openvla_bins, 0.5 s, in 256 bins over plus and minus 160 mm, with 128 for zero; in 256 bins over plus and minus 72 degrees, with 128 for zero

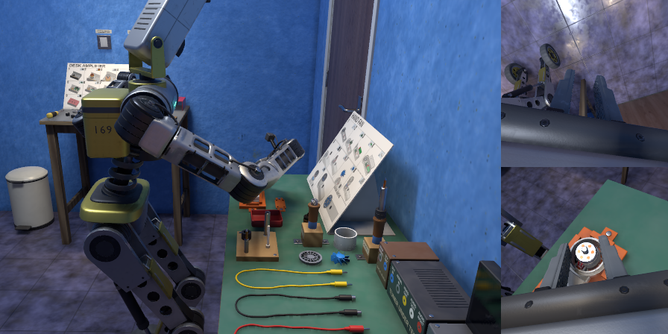R 8 30 1457, -58 38 72, 69 -22 68, 38. L -495 -150 1753, -2 94 33, 58 -26 77, 27. Base. Camera 570, 2 -94 -33

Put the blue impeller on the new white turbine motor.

146 85 76 127 142 133 166 128 128 128 128 128 128 62 128 128 128
